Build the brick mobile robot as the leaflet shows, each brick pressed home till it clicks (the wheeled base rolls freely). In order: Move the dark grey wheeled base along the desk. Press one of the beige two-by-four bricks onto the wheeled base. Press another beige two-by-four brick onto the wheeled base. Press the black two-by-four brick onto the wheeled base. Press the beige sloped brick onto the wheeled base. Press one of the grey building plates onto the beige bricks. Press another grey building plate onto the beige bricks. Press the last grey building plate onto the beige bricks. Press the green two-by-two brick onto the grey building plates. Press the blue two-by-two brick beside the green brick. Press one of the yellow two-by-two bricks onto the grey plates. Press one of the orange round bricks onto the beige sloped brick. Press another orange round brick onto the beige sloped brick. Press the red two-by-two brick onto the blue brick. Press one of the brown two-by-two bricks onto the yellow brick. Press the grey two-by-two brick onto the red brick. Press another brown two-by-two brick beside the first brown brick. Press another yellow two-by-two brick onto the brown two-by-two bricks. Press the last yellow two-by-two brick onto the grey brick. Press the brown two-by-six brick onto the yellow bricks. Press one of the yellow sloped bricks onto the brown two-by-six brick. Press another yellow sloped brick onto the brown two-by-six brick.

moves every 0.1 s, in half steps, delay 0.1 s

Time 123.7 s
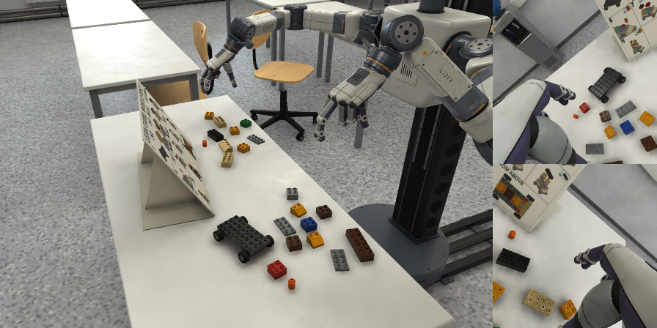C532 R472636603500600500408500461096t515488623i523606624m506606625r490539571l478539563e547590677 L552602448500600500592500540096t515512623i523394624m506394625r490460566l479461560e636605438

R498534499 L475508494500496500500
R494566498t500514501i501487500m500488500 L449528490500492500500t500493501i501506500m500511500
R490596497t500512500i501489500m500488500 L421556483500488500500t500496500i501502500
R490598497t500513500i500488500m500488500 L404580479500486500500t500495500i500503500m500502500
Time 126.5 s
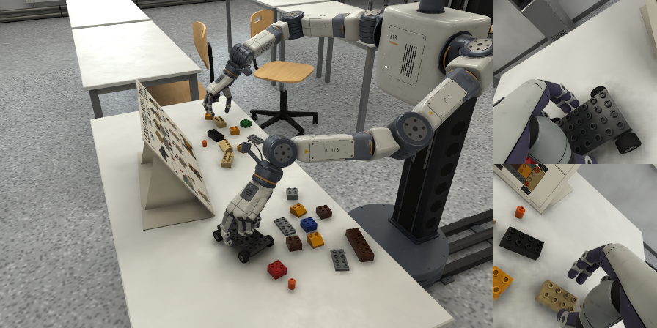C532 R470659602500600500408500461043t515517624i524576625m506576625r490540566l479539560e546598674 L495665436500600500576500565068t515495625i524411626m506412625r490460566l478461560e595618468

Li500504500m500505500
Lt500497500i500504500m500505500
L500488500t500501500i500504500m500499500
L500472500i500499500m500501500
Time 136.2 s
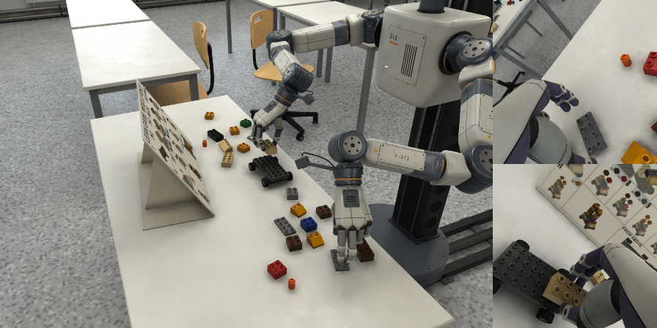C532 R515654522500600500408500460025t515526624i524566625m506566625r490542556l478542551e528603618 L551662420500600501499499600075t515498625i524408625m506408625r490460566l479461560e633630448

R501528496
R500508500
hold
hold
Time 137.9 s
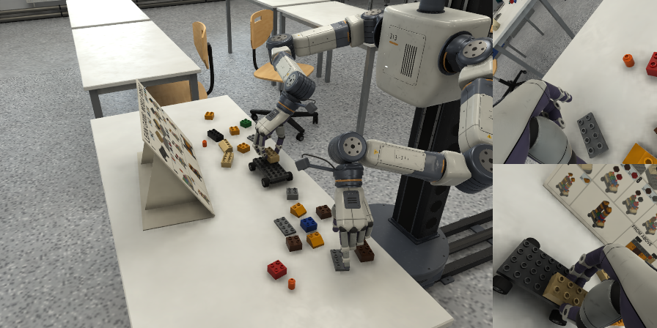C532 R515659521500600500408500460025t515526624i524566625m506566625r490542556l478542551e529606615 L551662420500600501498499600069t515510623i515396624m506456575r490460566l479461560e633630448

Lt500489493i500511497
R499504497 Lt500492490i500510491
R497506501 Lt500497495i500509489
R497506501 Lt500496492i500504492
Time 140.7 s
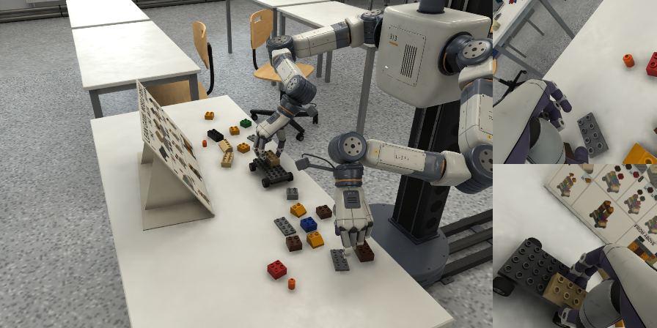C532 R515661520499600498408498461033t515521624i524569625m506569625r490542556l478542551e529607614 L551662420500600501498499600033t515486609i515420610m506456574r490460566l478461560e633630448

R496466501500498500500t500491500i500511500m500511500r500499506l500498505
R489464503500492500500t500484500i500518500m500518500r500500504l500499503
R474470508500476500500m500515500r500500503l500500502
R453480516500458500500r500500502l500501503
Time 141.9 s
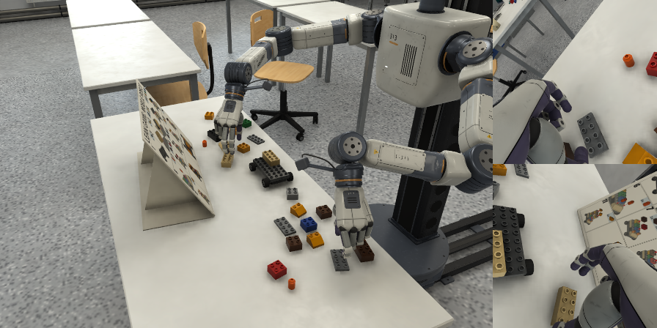C532 R486656530501600500473501404075t515502624i524591625m507592625r490540566l479539559e528601626 L551662420500600500498500600033t515486609i515420610m506456574r490460566l478461560e633630448

R477524507499476502500
R488514505
R497506501500496500500
hold
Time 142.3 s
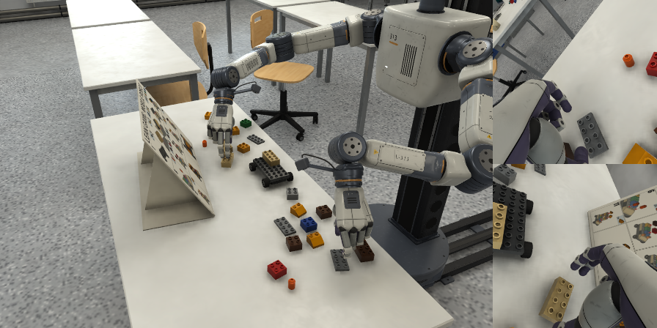C532 R481659532500600500487500401074t515502624i524591625m507592625r490540566l478539559e529605622 L551662420500600500498500600033t515486609i515420610m506456574r490460566l478461560e633630448

hold
R498510499
R496520501
R498532499
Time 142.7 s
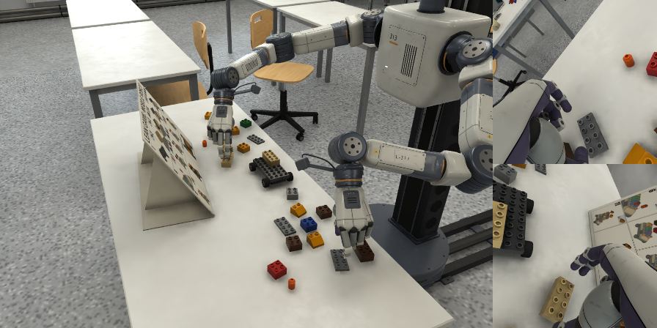C532 R481661532500600500488500401074t515502624i524591625m507592625r490540566l478539559e529606622 L551662420500600501498499600033t515486609i515420610m506456574r490460566l478461560e633630448

R498536499
R500532500
R500522500t500506500i499495500m500495500
R500514500
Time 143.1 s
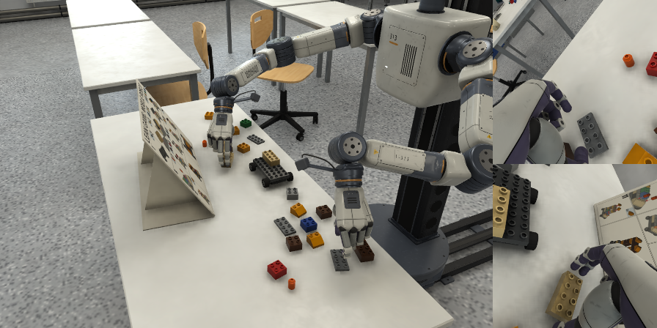C532 R481667532500600500488500401074t515502624i524591625m507592625r490540566l478539559e530609620 L551662420500600501498499600033t515486609i515420610m506456574r490460566l478461560e633630448

Rt500506500i500495500m500495500
R500502500t500506500i500495500m500495500
R500502500t500505500i500495500m500495500
Rt500500501i500499500m500495500
R500496500t501513500i500495500m500495499r500500499l501500499
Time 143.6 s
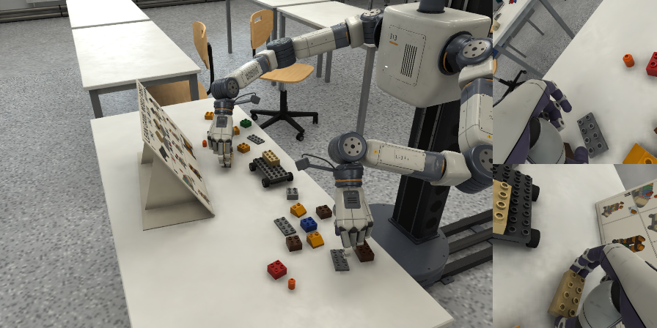C532 R481669532500600500488500401061t515509624i524585625m506585625r490540566l478539559e530610620 L551662420500600501498499600033t515486609i515420610m506456574r490460566l478461560e633630448

R500484500t502527496i499488499m500490498r500500497l501500497
R501470498t503538491i499483498m499485496
R511460493500494500500t502535492m499484496r500500497l501500497e494474504
R528454486500486500500t502535492i499480498m499481496r500500497l501500498
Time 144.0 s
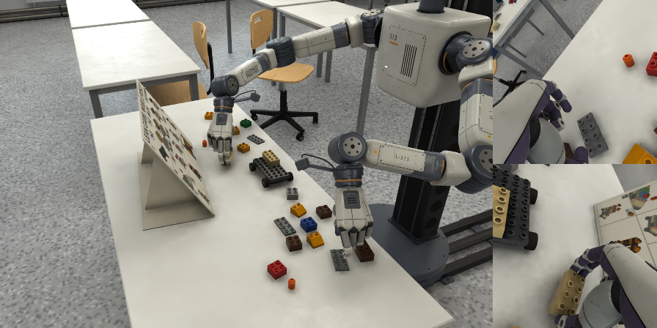C532 R481666531500600500488500401058t516512624i524584625m506584625r490540563l479539557e530609621 L551662420500600501498499600033t515486609i515420610m506456574r490460566l478461560e633630448

R554450471500470500500r500500497l500500498
R576452459500458500500r500500497l500500498
R587460452500452500500
R584470454500454500500m500482496r500501497l500501498
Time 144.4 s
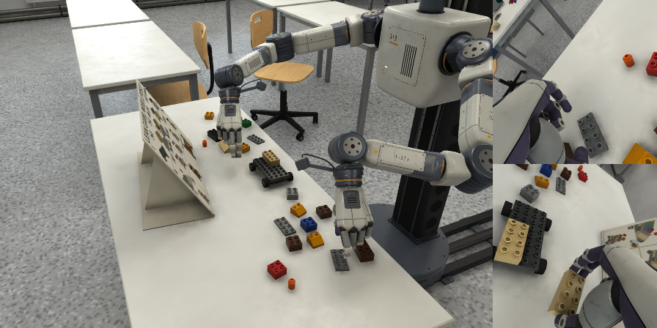C532 R491656526500600500507500400057t515511625i524584625m506584625r490540560l479539554e529605619 L551662420500600500498500600033t515486609i515420610m506456574r490460566l478461560e633630448

R571484462501460498500
R556498470501468498500
R533516481500482500500r499501499l500501499e502502480
R513530492500492500500
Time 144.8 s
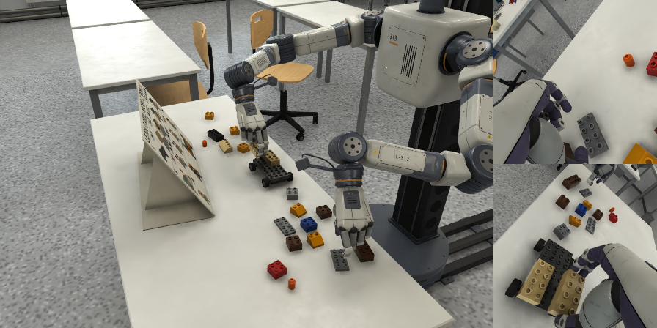C532 R506652517500600500536500407057t515511625i524584626m507584625r491541557l479540552e529605612 L551662420500600500498500600033t515486609i515420610m506456574r490460566l478461560e633630448

R503532499
R500530500r500501499l500501499
R500518500
hold
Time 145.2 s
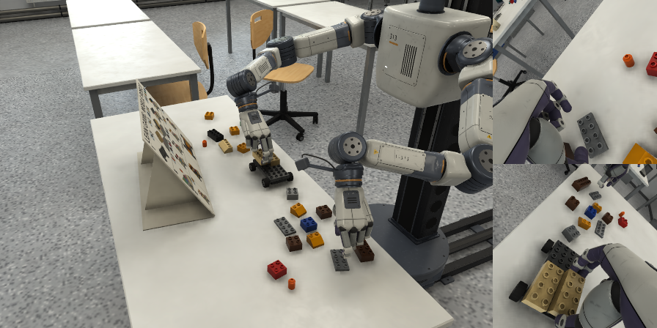C532 R508658516500600500539500408057t515511625i524584626m507584625r490541557l478541551e530607611 L551662420500600500498500600033t515486609i515420610m506456574r490460566l478461560e633630448

hold
R501500503501500498500
R501500504503500497500
R499502504
R500504500
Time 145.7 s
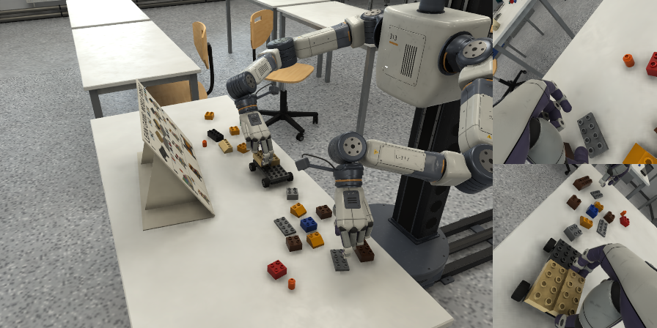C532 R508659517501600501539500408057t515511625i524584626m507584625r490542556l478542551e530607611 L551662420500600501498499600033t515486609i515420610m506456574r490460566l478461560e633630448

R500506500
R500506500
R500504500
hold
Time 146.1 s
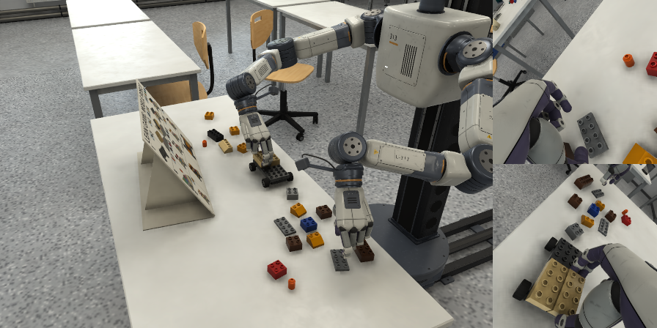C532 R508660517501600501539501408057t515511625i524584626m507584625r490542556l478542551e530608610 L551662420500600501498499600033t515486609i515420610m506456574r490460566l478461560e633630448

hold
hold
hold
hold
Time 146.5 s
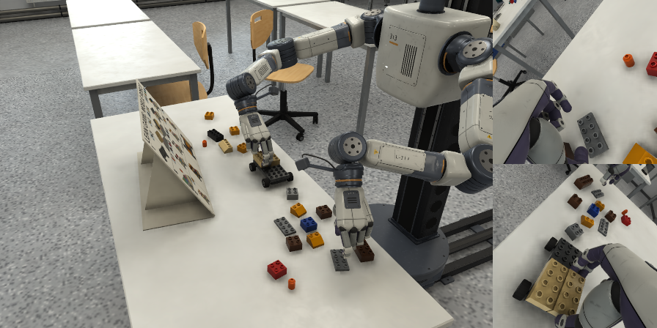C532 R508660517501600501539500408057t515511625i524584625m507584625r490542556l478542551e530608610 L551662420500600501498499600033t515486609i515420610m506456574r490460566l478461560e633630448

R500500500
hold
hold
R501502498
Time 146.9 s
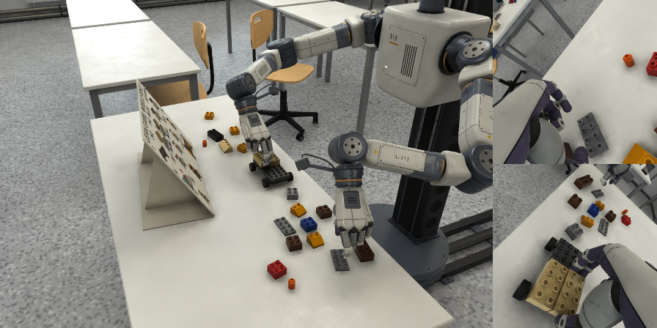C532 R508660517501600501539501408057t515511625i524584626m507584625r490542556l478542551e530608610 L551662420500600501498499600033t515486609i515420610m506456574r490460566l478461560e633630448

R501508498
R500516500
R499526502
R499534502
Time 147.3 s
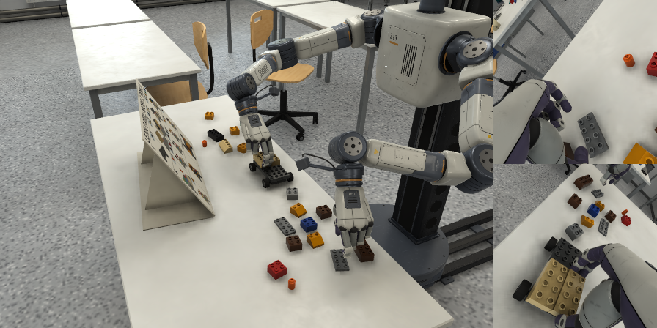C532 R508660516501600501539500408057t515511625i524584625m507584625r490542556l478542551e530608610 L552662420500600500498500600033t515486609i515420610m506456574r490460566l478461560e633630448

R499540502
R499544504503500499500
hold
R498538506
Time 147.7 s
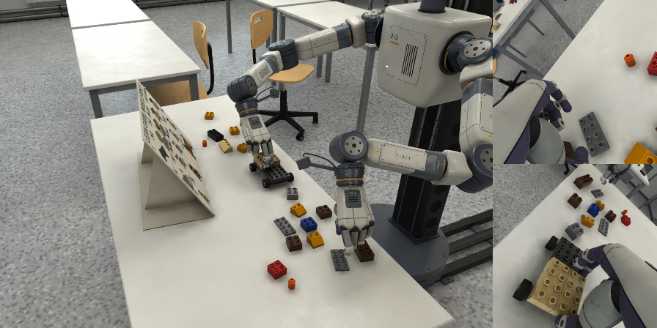C532 R509661516501600500539499408057t515511624i524583625m507583625r490542556l478542551e531609610 L552661420500600500498500600033t515486609i515420610m506456574r490460566l478461560e633630448

hold
hold
hold
hold
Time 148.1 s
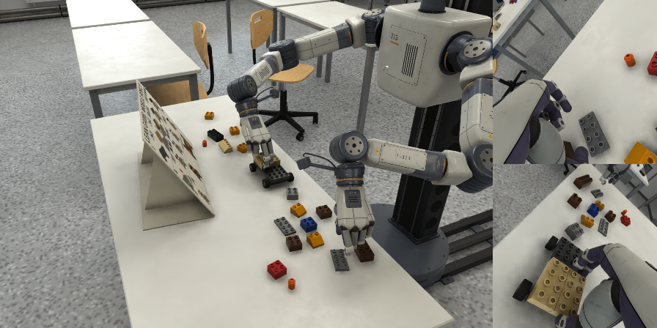C532 R509661516501600499539499408057t515511624i524583625m507583624r490542556l478542551e531610610 L552661420500600500498500600033t515486609i515420610m506456574r490460566l478461560e633630448

hold
R499520504503500499500
R499504502502500501500t502528495i498486499m499487498r500501500
R500500500500500500500t501510500i499495500m500495500
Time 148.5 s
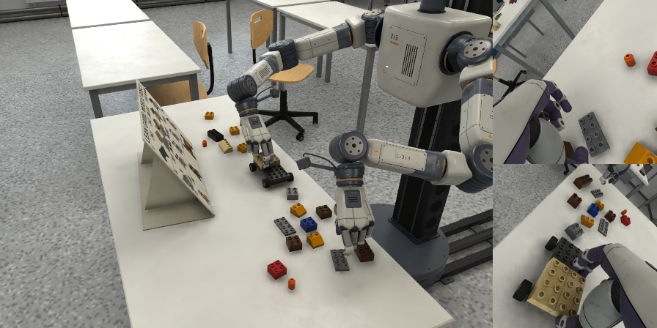C532 R509661516501600500538499408057t515511624i524583625m507583625r490542556l478542551e530609610 L552662420500600500498500600033t515486609i515420610m506456574r490460566l478461560e633630448

Rt500499500i500501500m500501500r500499500 Lt500503504i500495507
R499500502t500497500i500503500m500503500r500499500 Lt500507511i500495510
R500496500t500496500i500505500m500505500 Lt500505510
R500482500t500490500i500510500m500510500r500500503l500498504 Li500498504
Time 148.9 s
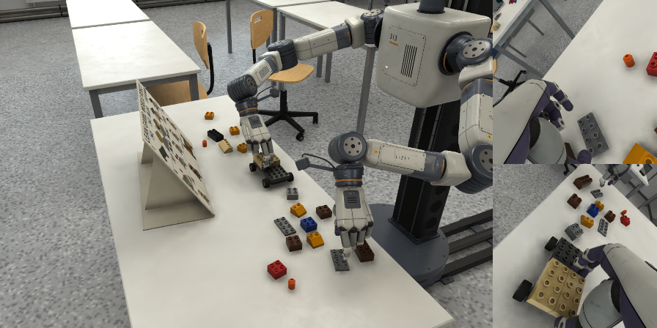C532 R509661516501600499538499408063t515508624i524586625m507586625r490542556l478542551e530609611 L551662420500600501498499600041t515492617i515415619m506456574r490460566l478461560e633630448

R497468501500502500500t500493500i500506500m500506500r500499503l500499503 Lt499500501
R493464508500512500500t500497500i500502500m500502500r500499507l501498506e492474518 Lt500501500
R488470517500526500500l500500503
R476480534500548500500l500500503
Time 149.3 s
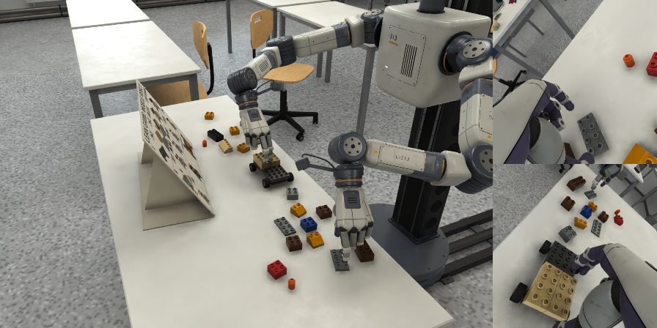C532 R508655517501600500533499406076t515501625i524592626m507592625r490540562l478540556e529606612 L551662420500600501498499600043t515493620i515413621m506456574r490460566l478461560e633630448

R466488548500568500500r500500502l500500502
R461492557500580500500r500500502 L500500500
R460494559500584500500r500500502
R459500560500586500500l501500501
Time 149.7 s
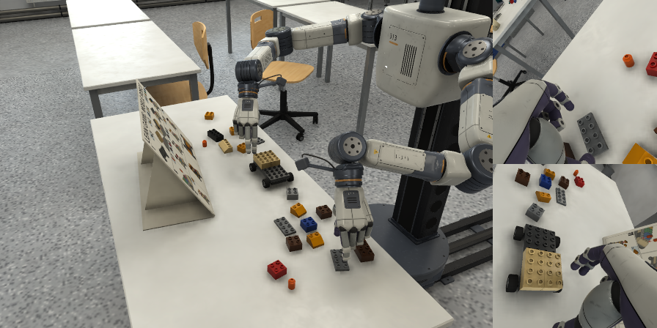C532 R501652527500600500484500401076t515501625i524592626m507592625r490540565l478540558e528602627 L551662420500600501498499600044t515494620i515413621m506456574r490460566l478461560e633630448

R458500558500586500500e504476547
R458502558500586500500l500499501
R458502558500588500500
R458504558500586500500
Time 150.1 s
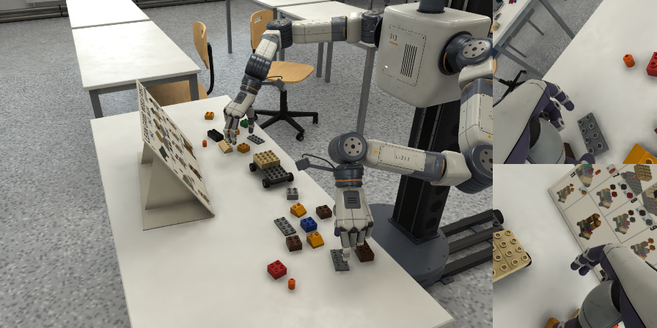C532 R492652540500600499429499430076t515501625i524592626m507592625r490540566l479539559e529597638 L551662420500600501498499600044t515494620i515413621m506456574r490460566l478461560e633630448

R458506560501586498500e499502496
R457506560503588499500l501500500e498502487
R457506560503588499500e495500475
R458510558503588499500e495506469
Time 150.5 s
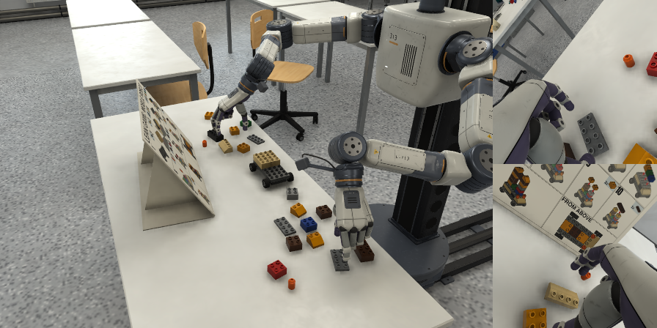C532 R483653553500600499401500485076t515501625i524592626m507592625r490540566l479539560e529598639 L551662420500600500498500600044t515494620i515413621m506456574r490460566l478461560e633630448

R457510560502588501500e496508467
R458512560503586499500e496508461
R459512556503584499500e497508457
R464516552501578498500e498512460
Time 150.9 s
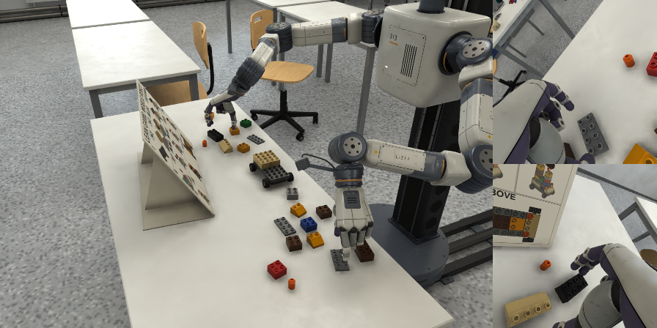C532 R474655566500600499411500546076t515501625i524592626m507592625r490540566l479539560e528599633 L551662420500600500498500600044t515494620i515413621m506456574r490460566l478461560e633630448

R471518545501566498500e499510464
R479518533503548499500e500514466
R487516521503532499500e502510475
R492512510500516500500
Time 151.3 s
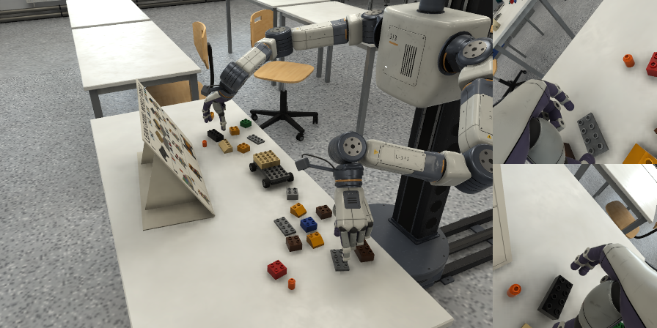C532 R468658574500600500438500579076t515501625i524592626m507592625r490540566l479539560e528601625 L551662420500600500498500600044t515494620i515413621m506456574r490460566l478461560e633630448

R497504503
hold
hold
R500510500
R501522498
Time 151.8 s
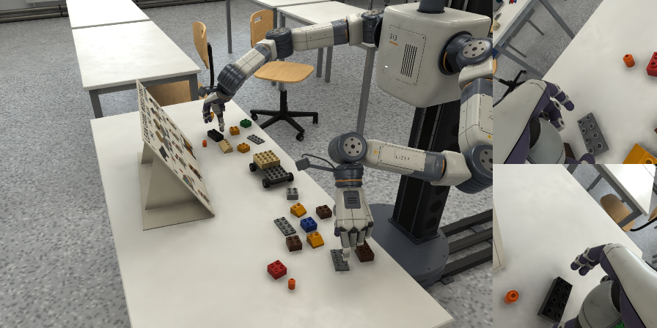C532 R468659575500600500442500581076t515501625i524592626m507592625r490540566l479539560e528602624 L551662420500600501498499600044t515494620i515413621m506456574r490460566l478461560e633630448

R501532498
R501536498
R501532498
R503524499t500504500i500496500m499495500
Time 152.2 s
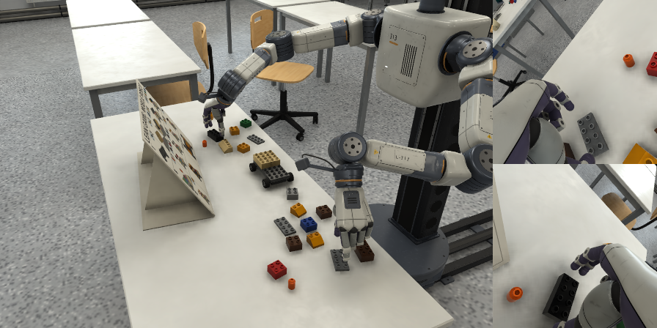C532 R468665575500600500442500581076t515501625i524592626m507592625r490540566l479539560e529605623 L551662420500600501498499600044t515494620i515413621m506456574r490460566l478461560e633630448

R502514501
R500506500t500504500i500496500m500495500
Rt500504500i500496500m500495500
Rt500504500i500496500m500495500
